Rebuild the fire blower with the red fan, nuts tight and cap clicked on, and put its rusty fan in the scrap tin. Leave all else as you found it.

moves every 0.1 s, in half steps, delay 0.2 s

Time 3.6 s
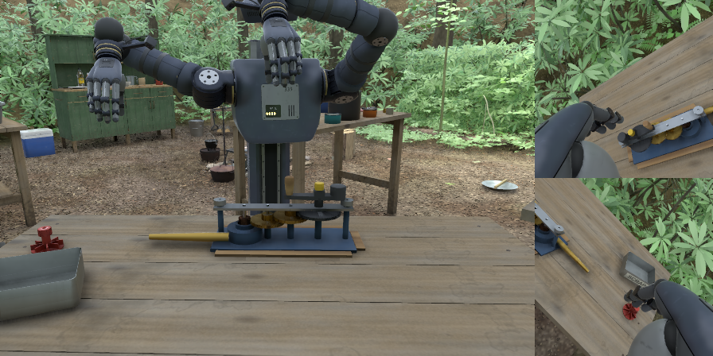C515 R407526497500600500518500402096t515488623i521606624m504606625r487607622l472604602e376483596 L502506481500600500482500598096t515512623i521394624m504394625r487393622l472396602e572475533

hold
B505500500
B518500500
B534500500
B546500500
B549500500
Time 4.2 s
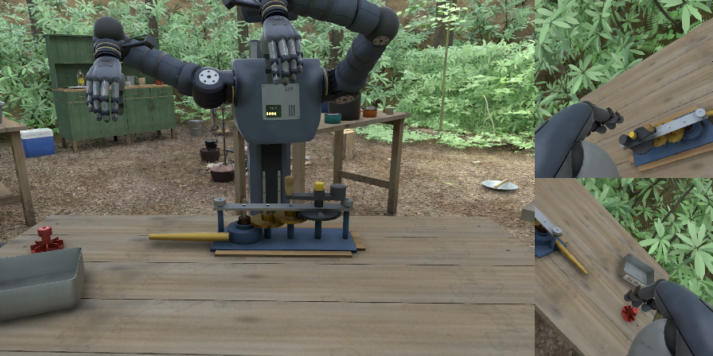C515 R408525491500600499518499402096t515488623i521606624m504606625r487607622l472604602e378483589 L503505476500600499482501598096t515512623i521394624m504394625r487393622l472396602e573475526

B544500500
B532500500
B515500500
hold
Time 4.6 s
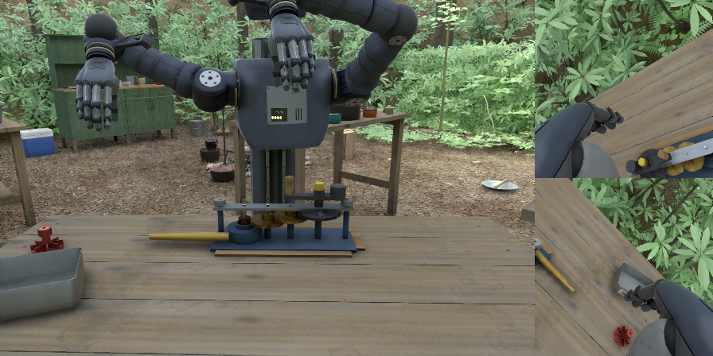C515 R412527470500600501518501402096t515488623i521606624m504606625r487607622l472604602e381483571 L507507455500600500482500598096t515512623i521394624m504394625r487393622l472396602e577475508

R499496509
hold
hold
hold
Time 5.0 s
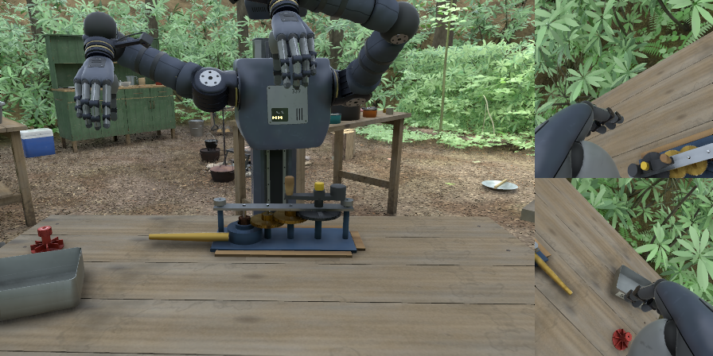C515 R412526472500600500518500402096t515488623i521606624m504606625r487607622l472604602e381483570 L507506456500600500482500598096t515512623i521394624m504394625r487393622l472396602e577475507

hold
hold
hold
R501502497
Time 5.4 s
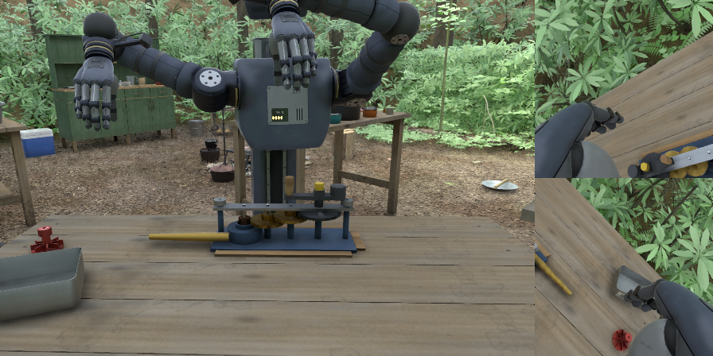C515 R412526471500600500518500402096t515488623i521606624m504606625r487607622l472604602e381483570 L507506455500600500482500598096t515512623i521394624m504394625r487393622l472396602e577475507

R500508496501500497500e493512494
R502514493500500494500e489526487
R504520488501500491500e482540481
R510528481502500489500e478552470
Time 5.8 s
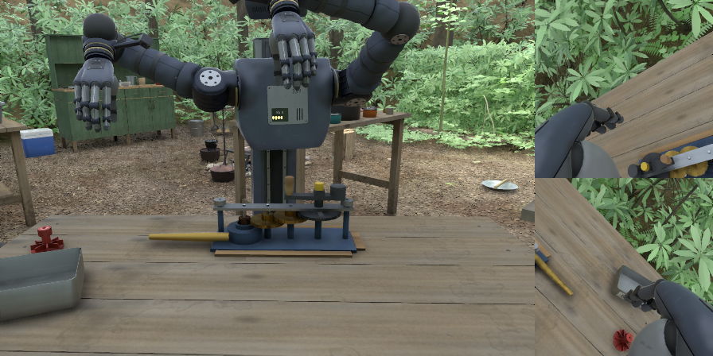C515 R412528470502600500518500402096t515488623i521606624m504606625r487607622l472604602e380485569 L507506455500600500482500598096t515512623i521394624m504394625r487393622l472396602e577475507

R517536472502500489500e476562458
R528540466502498489500e476570449
R539542462504494488500e482572436
R551542455503492490500e489570425
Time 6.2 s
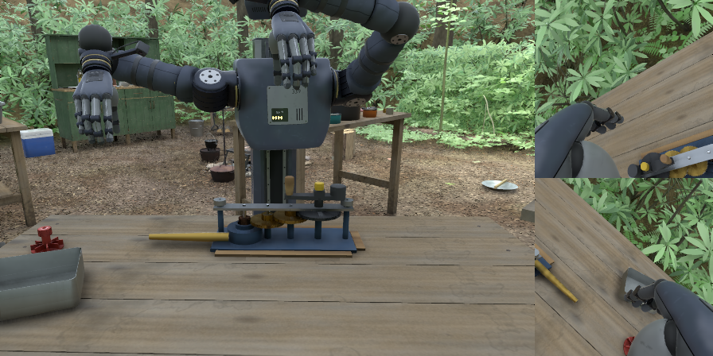C515 R416535465511599502519500402096t515488623i521606624m504606625r487607622l472604602e375498561 L507506455500600500482500598096t515512623i521394624m504394625r487393622l472396602e577475507

R564538450503492492500e495572412
R578530447502490495500
R591524446502486499500
R596516449501486502500e528540393 Le500500500
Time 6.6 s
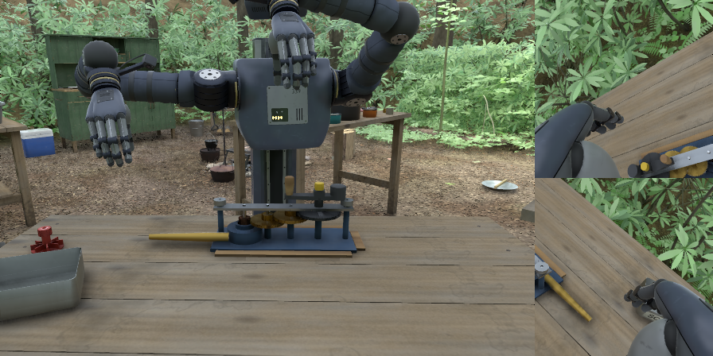C515 R430543455517598506525501403096t515488623i521606624m504606625r487607622l472604602e375513542 L507506455500600500482500598096t515512623i521394624m504394625r487393622l472396602e577475507

R599506452498486505500e535524395
R597496457495488510500e542512401
R594494465494488513500e543504411
R587488471493488511500e545492421
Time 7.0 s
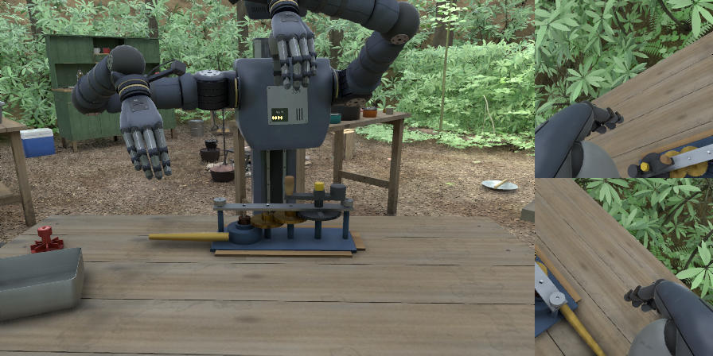C515 R450545445512599507535502406096t515488623i521606624m504606625r487607622l472604602e382519520 L507506455500600500482500598096t515512623i521394624m504394625r487393622l472396602e577475507

R576484475493490511500e543484432
R564484482493494511500e539484445
R549488488493496509500e530490461
R533492492494496507500e522494474
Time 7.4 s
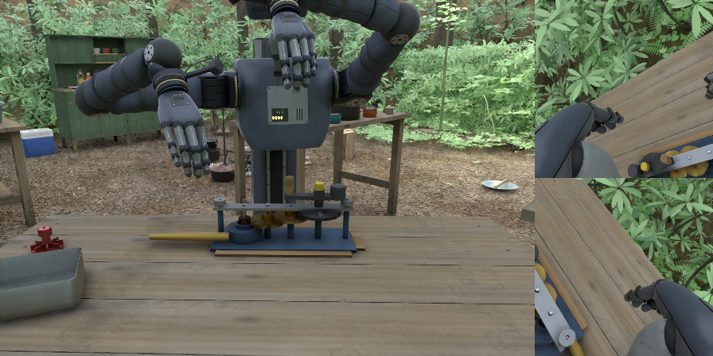C515 R467542439503600503541501409096t515488623i521606624m504606625r487607622l472604602e392516505 L507506455500600500482500598096t515512623i521394624m504394625r487393622l472396602e577475507

R518494496e513494489
hold
hold
R501498502
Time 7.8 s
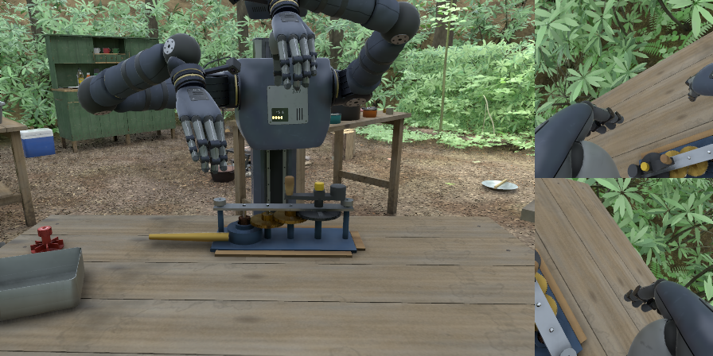C515 R471541438500600500543500410096t515488623i521606624m504606625r487607622l472604602e395515502 L507506455500600500482500598096t515512623i521394624m504394625r487393622l472396602e577475507

hold
L502502499
L511514489500504500500
L531544473500510500500
L557582457498518501500e569546489
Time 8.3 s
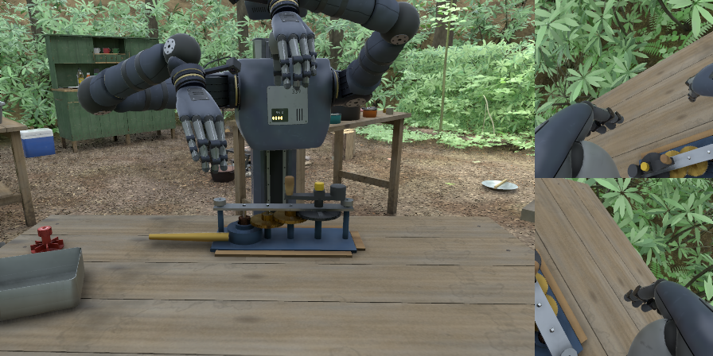C515 R471541438500600500543500410096t515488623i521606624m504606625r487607622l472604602e395515502 L507506455500600500482500598096t515512623i521394624m504394625r487393622l472396602e578476507

L572612453498522501500e584560492
L570616465500524500500e583562499
L551594483502520499500e563552502
L526552496e535530502
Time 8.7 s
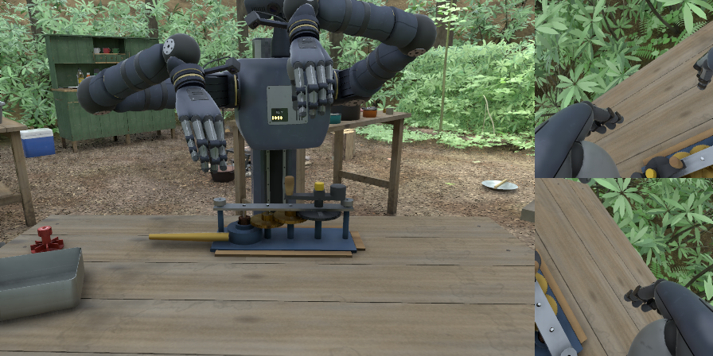C515 R471541438500600500543500410096t515488623i521606624m504606625r487607622l472604602e395515502 L519525447500600499495501600096t515512623i521394624m504394625r487393622l472396602e593488506

L507518502500504500500e513510501
R498500501
L500498500
hold
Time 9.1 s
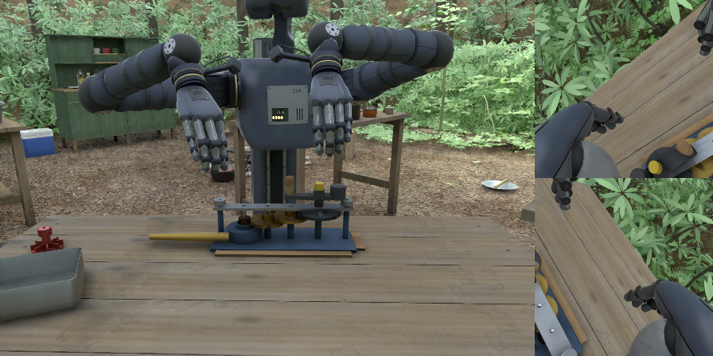C515 R471541438500600500543500410096t515488623i521606624m504606625r487607622l472604602e395515502 L524535446500600500503500600096t515512623i521394624m504394625r487393622l472396602e598492506

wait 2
Li499500500m500505500r500501500
Li497500500m500529496r500518501l500505503
Li496500500m501553477r500547490l503533506
Li496500500m502551460r502561461l507560489
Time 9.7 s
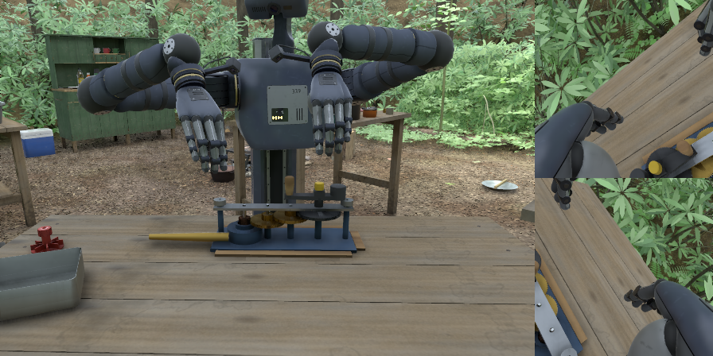C515 R471541438500600500543500410096t515488623i521606624m504606625r487607622l472604602e395515502 L524535446500600500503500600096t515512623i520394624m504405625r487399622l472397603e598491506

Li497500500m502529457r503542450l507555459
Lm501509473r502516460l502527455
Lm500501490l501504474
Lm500500497l500499490
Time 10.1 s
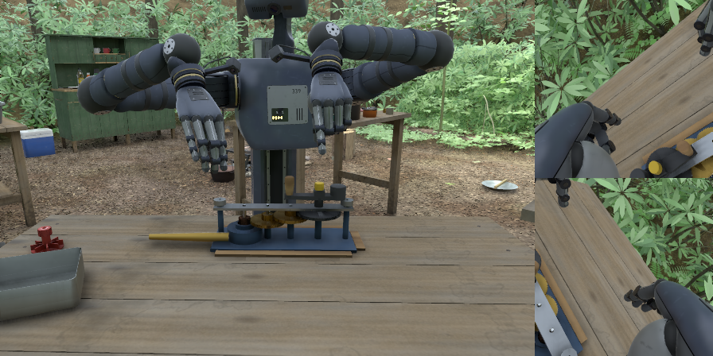C515 R471541438500600500543500410096t515488623i521606624m504606625r487607622l472604602e395515502 L524535446500600500503500600072t515512623i516395624m506456577r490460573l479463570e598491506

Lt500497501i500503501r500500497l501499496
L500502500t500489501i500511501
L500504500t500489501i500512501
L500508500t500488500i500511500
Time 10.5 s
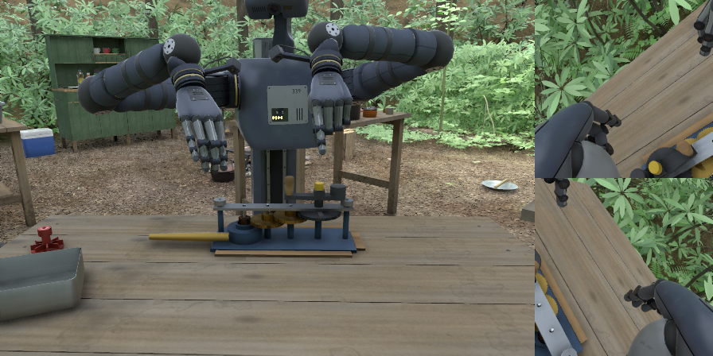C515 R471541438500600500543500410096t515488623i521606624m504606625r487607622l472604602e395515502 L524535446500600500503500600064t515508624i515401626m506456575r490460566l479461560e598491506

L500510500t500489500i500510500
L501512502t500488500i500511500
L501514502t500487500i500510500
L503516501t500489500i500511500
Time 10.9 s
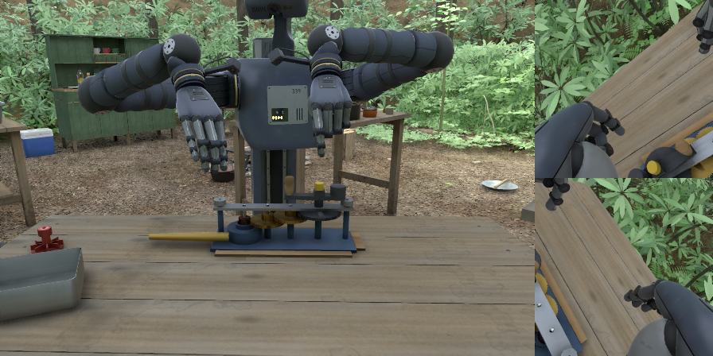C515 R471541438500600500543500410096t515488623i521606624m504606625r487607622l472604602e395515502 L524537446500600500503500600041t515492624i515417626m506456575r490460566l479461560e598492506

L502518499t500490500i500505500
L500520500t500497500i500506500
L500522500t500498500
L500520500t500499499i500504499
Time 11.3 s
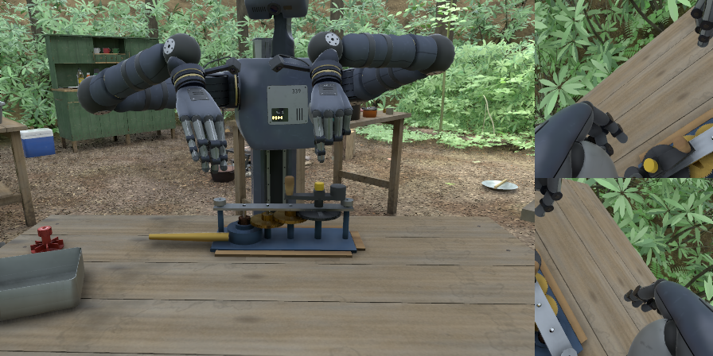C515 R471541438500600500543500410096t515488623i521606624m504606625r487607622l472604602e395515502 L524541446500600500503500600024t515480624i516426626m506456574r490460566l479461560e599494505

L500520500t501485497i501515496m500500498r500499498l500500498
L501520502t500498500i500503500m500501500r500499500l500500499
L501518502t501491498i501508498m500500498r500500499l500500499
L500516500t499506501i499492501m500500501r500500501l500500501
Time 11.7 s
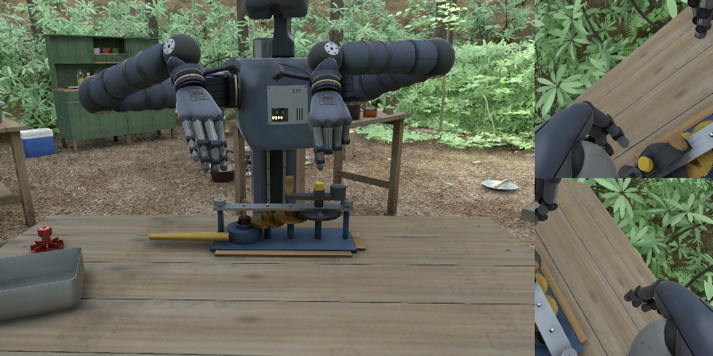C515 R471541438500600500543500410096t515488623i521606624m504606625r487607622l472604602e395515502 L524545446500600500503500600011t516472623i516437624m506457573r490460565l479461559e599496505

L500514500i499493501
L500512500
L500508500
L500506500
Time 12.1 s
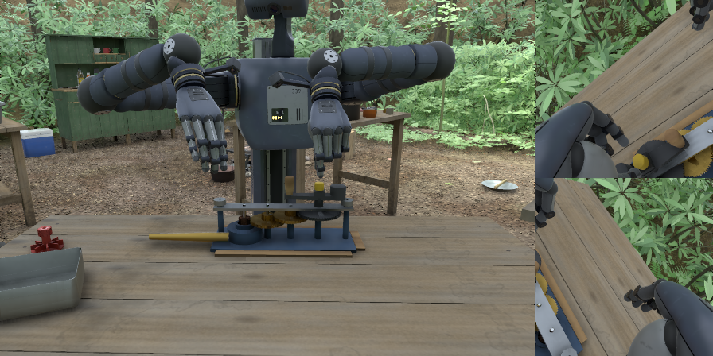C515 R471541438500600500543500410096t515488623i521606624m504606625r487607622l472604602e395515502 L524548446500600500503500600019t515477624i515430625m506457574r490460566l478461560e599498505

L501506502
hold
hold
hold
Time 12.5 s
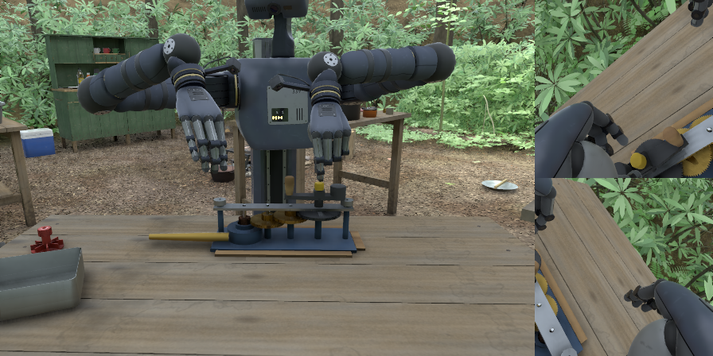C515 R471541438500600500543500410096t515488623i521606624m504606625r487607622l472604602e395515502 L524550446500600500503500600020t515478624i515429625m506456574r490460566l478461560e599498505

L502508499
L502518499
L502522499
L502520499t500496500i499504500
L500518500t500495500
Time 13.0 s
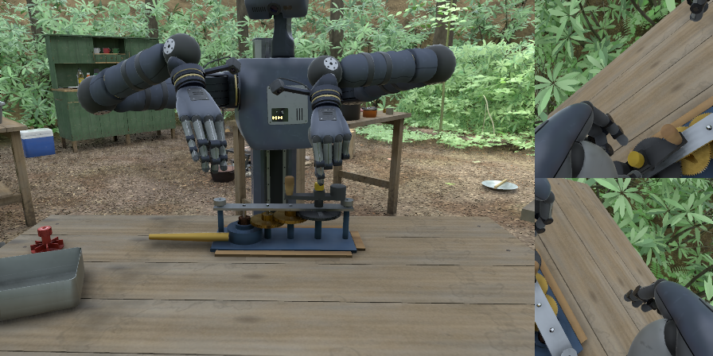C515 R471541438500600500543500410096t515488623i521606624m504606625r487607622l472604602e395515502 L525553446500600500503500600020t515478624i515429625m506456574r490460566l478461560e599500504

L500514500501500502500i500505500
L498508501t500496500i500505500
L500502500t500497500i500505500
L500500500t500497500i501505500
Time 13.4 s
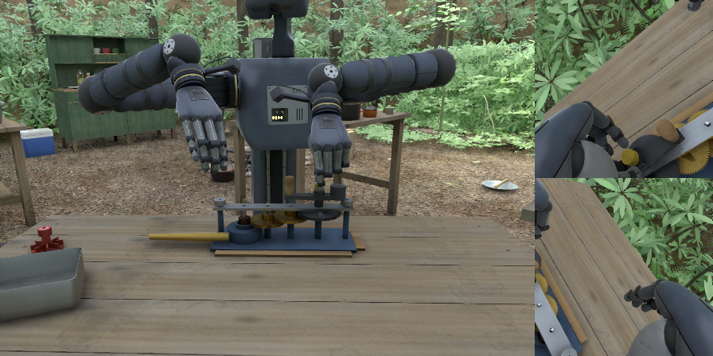C515 R471541438500600500543500410096t515488623i521606624m504606625r487607622l472604602e395515502 L525556446499600500503500600013t515473624i515434625m506457574r490460566l478461560e600502504

Lt500497500i501505500
Lt500497500i501505500
L500502500t501500500i500502499
Lt501488496i502513495m500500498r500500499l500500499
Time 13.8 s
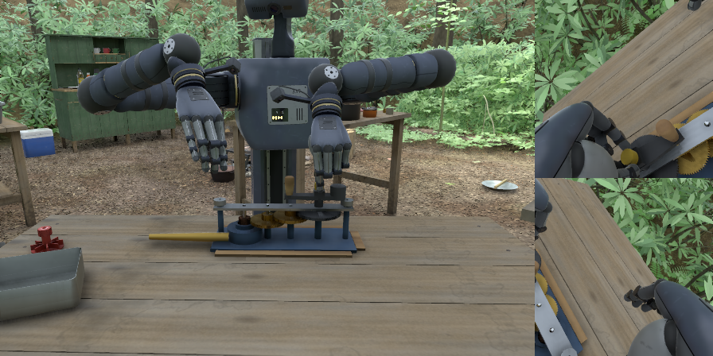C515 R471541438500600500543500410096t515488623i521606624m504606625r487607622l472604602e395515502 L525556446499600500503500600008t515470624i516439626m506457574r490460566l478461560e600502504

Lt502476491i504524489m500500497r500500497l501500497
Lt504468486i506531485m500500497
Lt504469487m500500497r500500497l501499497
Li504530485m500500497r500500497
Lm500500497l500500498
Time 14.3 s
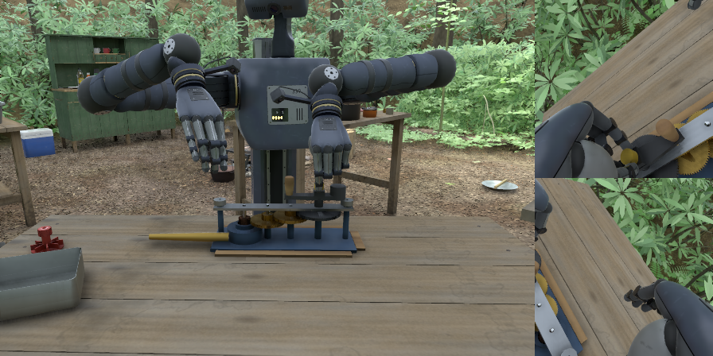C515 R471541438500600500543500410096t515488623i521606624m504606625r487607622l472604602e395515502 L524556446499600500503500600004t514468623i517442625m506456571r490460563l479460557e600502504

Lt505469486i506529485m500500497r500500497l500500498
hold
Lm500500497r500499497l500499498
hold
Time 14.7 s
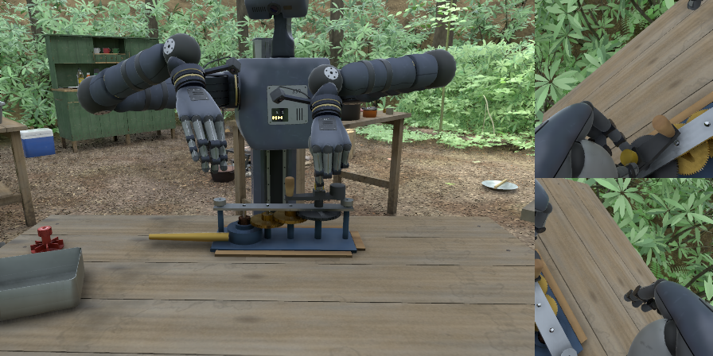C515 R471541438500600500543500410096t515488623i521606624m504606625r487607622l472604602e395515502 L524556446499600500503500600004t515468624i516442625m506456567r490460560l479460554e600502504

Lm500500497l500499498
Lm500499498r499499499
Rm500499500
Ri498500500m500488501r500494501l500499500
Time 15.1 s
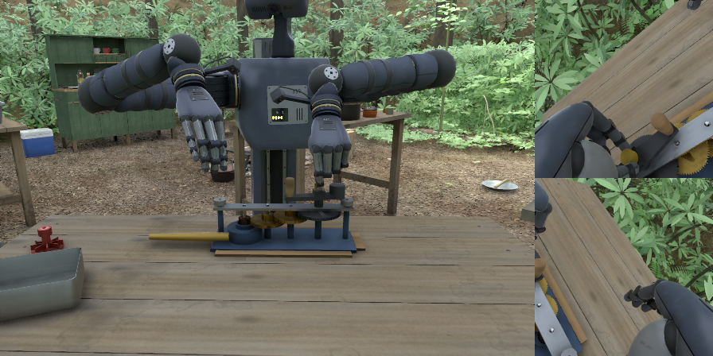C515 R471541438500600500543500410096t515488623i521606624m504606625r487607622l472604602e395515502 L524556446499600500503500600004t516468624i516442625m506456564r490459557l478459552e600502504

Ri496500500m500457488r500467498l502482507 Lm500500499r500499499
Ri495500500m501443464r502439474l505451500
Rm502459455r502447453l507439474
Ri498500500m502483467r504473453l505459452
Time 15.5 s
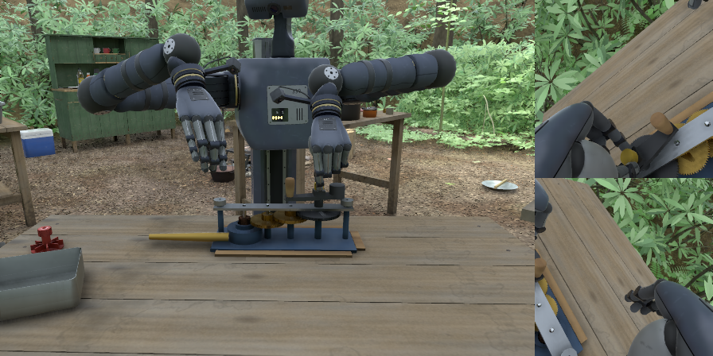C515 R471541438500600500543500410086t515488623i518605624m504573619r487582621l473592607e395515502 L525556446499600500503500600005t516468624i516442625m507455563r490458556l478458551e600502504

Rm501496487l503486463
Rm500498493r500499492l500500483
Rr500500498
Rm500500497r500500498l500501497 L501496502
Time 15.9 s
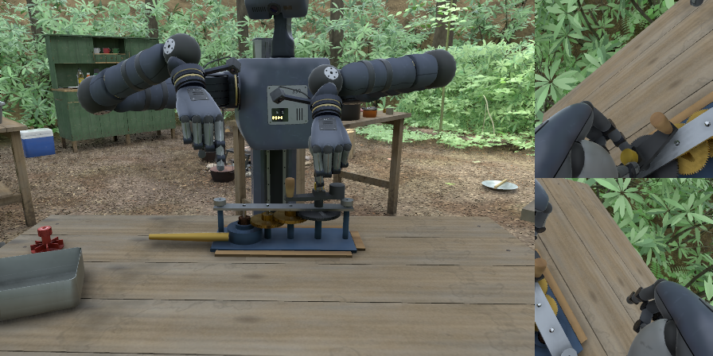C515 R471541438500600500543500410072t515488623i515605624m506544578r490540570l478538564e395515502 L525556446499600500503500600005t516468624i516442625m507455563r490457556l478458551e600502504

Rr500500498 L501490502
Rr500500498 L500484500
Rr500500498 L500478500
Rl501500500 L499476503
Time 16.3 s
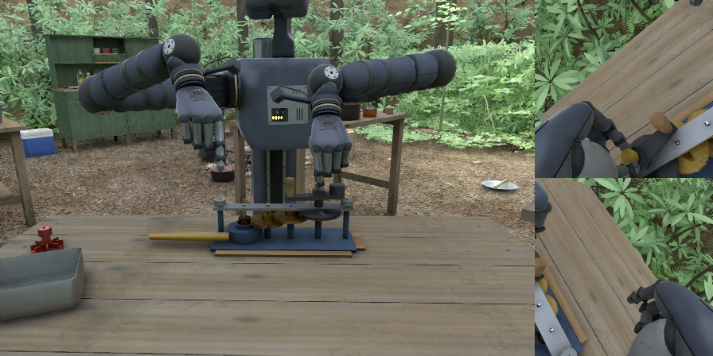C515 R471541438500600500543500410072t515488623i515606624m506544574r490540568l478539560e395515502 L525556446500600500503500600005t516468624i516442625m507455563r490457556l478458551e600501504

L498468501
L501476504
L503490501
Lt501470487
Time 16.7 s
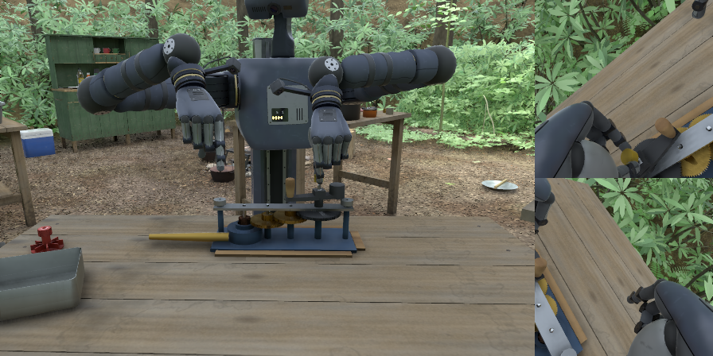C515 R471540439500600500543500410072t515488623i515606624m506544574r490540566l479539560e395515502 L524550446499600500503500600004t517468623i516442625m507455563r490457556l478458551e600499505

hold
hold
Rt500507502i500493502 L514490508t502472488i506528486
Rt500512502i500489502 L531486514t502475490i505525488
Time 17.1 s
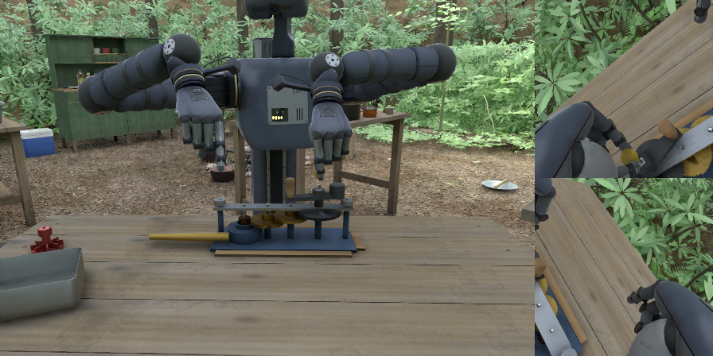C515 R471541438500600500543500410072t515488623i515606624m506544574r490540566l479539560e395515502 L525550446499600500503500600004t516468623i516442625m507455563r490457556l478458551e600499505

Rt500511501i500488501 L555504526t501478492i504522490
Rt500510500i500489500 L574532536t501480493i504521491
Rt500508499i500490499 L586550540t501481493i503519492
Rt500510500i500489500 L586556540502498499500t502482494
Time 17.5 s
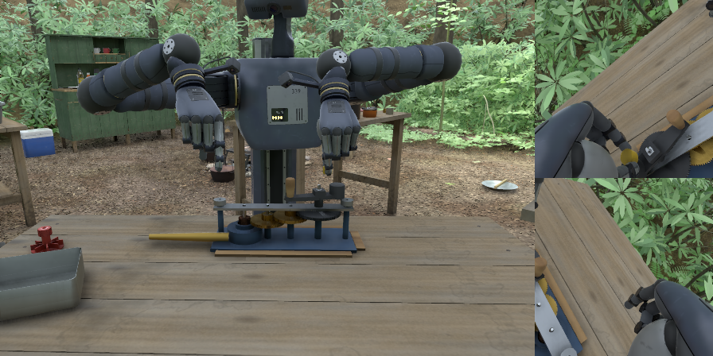C515 R471541438500600500543500410053t515500625i515592626m506544574r490540566l479539560e395515502 L533550450499600500503500600005t515468624i518441625m507455563r490457556l478458551e610500510

Rt500511500i500488500 L579560541i500518492
Rt500511500i500494500 L572564537i500517493
Rt500509500i500495500 L557570527t504482494
Rt500499500i500497500 L541574519
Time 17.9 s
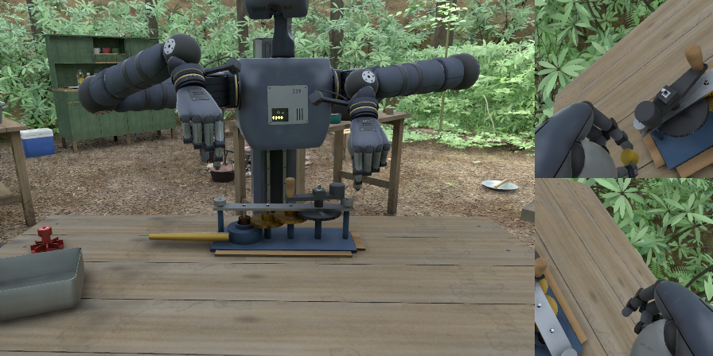C515 R471541438500600500543500410034t515512625i515578626m506544574r490540566l479539560e395515502 L550562459500600500502500600005t514468624i518442625m507455563r490457556l478458551e625507521

Rt500505499i500489499m500500498r500501498l500500498 L521574511
Rt500500499i500499500m500499500r500501500l500500499 L506568504t502483495i503516494
Rt500509499i500493499m500500499r500500499 L500550500i502516494e496520495
Rt500501500i500503500m500500501r500500501l500500501 L498532501t501487496i501512495
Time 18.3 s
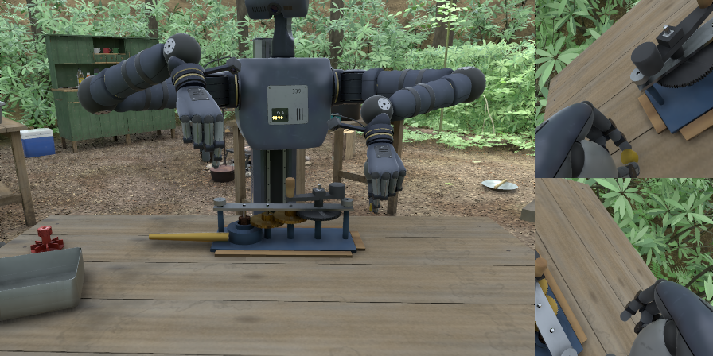C515 R471541438500600500543500410024t515518624i515570625m506544573r490540565l479539559e395515502 L558578463500600501502499600005t516469624i516441625m507455563r490457556l478458551e629515525

L500514500t500496499i500504499
R500498500 Lt500501500i501500500
Lt500502500i501499500
Lt500503500i500497500
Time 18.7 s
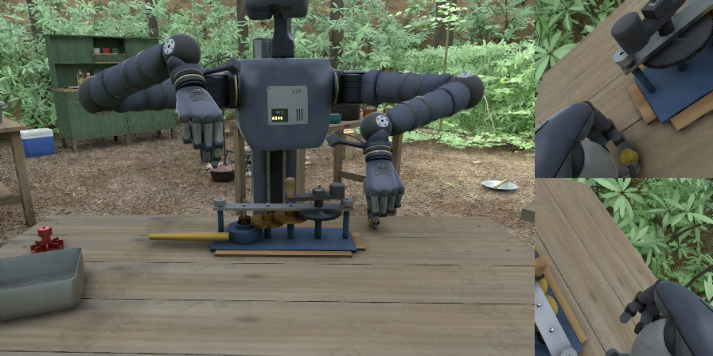C515 R471541438500600500543500410022t515521624i516573625m506543574r490540566l478539559e395515502 L558584462500600501502499600007t516469624i516440625m507455563r490457556l478458551e629517524

Lt500504500i500496500
Lt500508500i499491500m500501505r500500503l500501501
Lt499505500i499492500m500502507r500501504l501502505
Lm500501508r500502507l500501504
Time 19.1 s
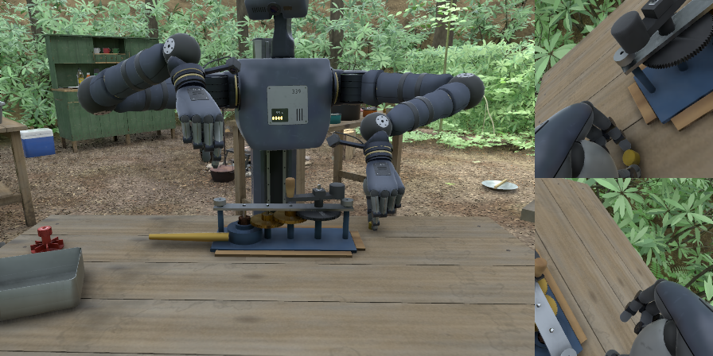C515 R471541438500600500543500410023t515520624i516573625m506543574r490540566l478539560e395515502 L558584462500600501502499600013t516474624i516436625m507455563r490458556l478458551e629517524

Lm500500506l500501502
Lm500499504r500499503l500500502
L500506500m500500502r500500502
L500510500m500500501r500500502
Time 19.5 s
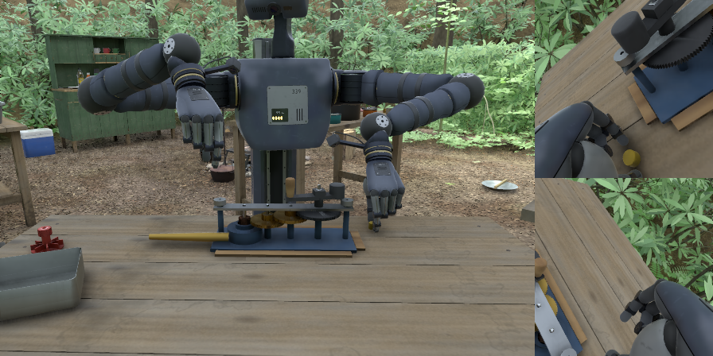C515 R471541438500600500543500410023t515520624i516573625m506543574r490540566l478539560e395515502 L558584462500600501502499600020t515478624i515429625m507457572r490460563l478460555e629517524

L500508500m500500501l500500502
Lr500501501
Li500499500
Ll501500501
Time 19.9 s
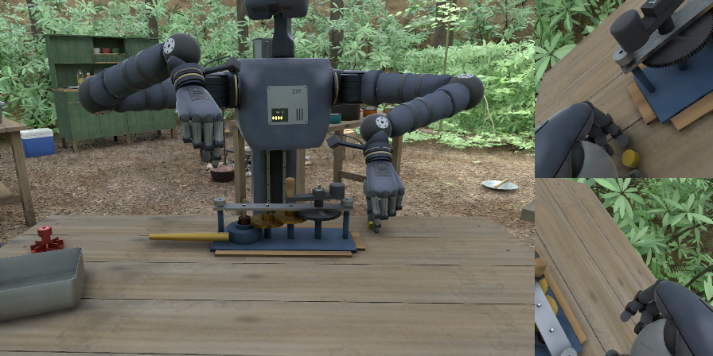C515 R471541438500600500543500410023t515520624i516573625m506543574r490540566l478539560e395515502 L558584462500600500502500600020t515478624i515430625m507457574r490460566l478460559e628517524

L499504503i499498500
L499484503
L498458501t500502501i499496501l500501501
L495434498t500502500i500498500
L489422493
L474420486
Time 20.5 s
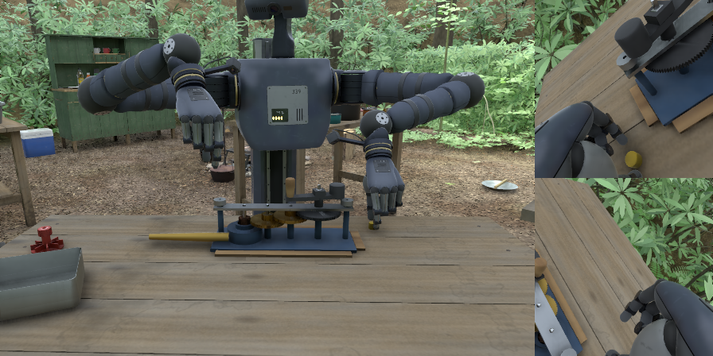C515 R471541438500600500543500410023t515520624i516573625m506543574r490540566l478539560e395515502 L557579462500600501502499600022t515479625i514426626m507457574r490460566l479461560e629513524

L461422481
L445428474
L434434467
L425440464e431460453
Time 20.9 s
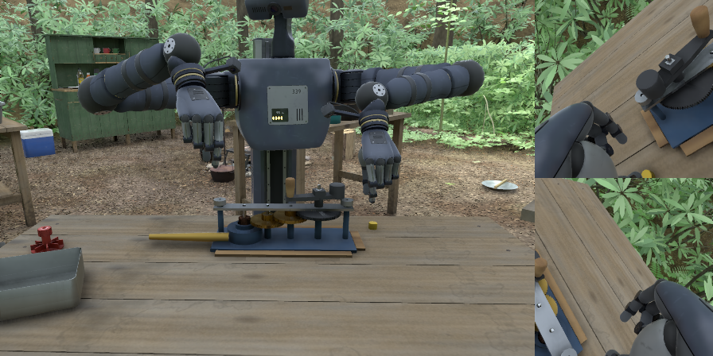C515 R471541438500600500543500410023t515520624i516573625m506543574r490540566l478539560e395515502 L551562459500600501502499600023t515480624i515426625m507457574r490460566l478461560e623505519

L419448462
L417460461
L422476463
L445498474
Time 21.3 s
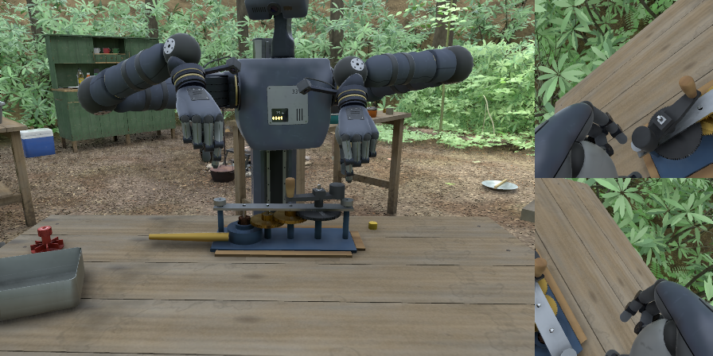C515 R471541438500600500543500410023t515520624i516573625m506543574r490540566l478539560e395515502 L535550451500600501502499600023t515480624i515426625m507457574r490460566l478461560e607498509

L469518486498502501500
L490518495
L499508498
hold
